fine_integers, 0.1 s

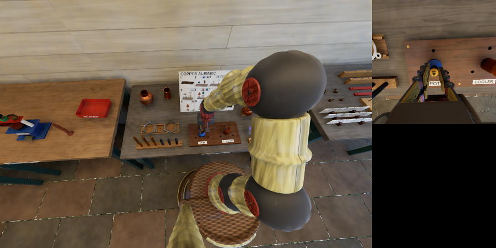R 406 53 80, 1 0 -100, 0 -100 0, 22. Base. Camera 39 188 872, 47 -3 -88, -6 -100 0
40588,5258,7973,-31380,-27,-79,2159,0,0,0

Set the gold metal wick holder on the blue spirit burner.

40570,5245,7423,-31367,-25,-91,1778,-8,2,0
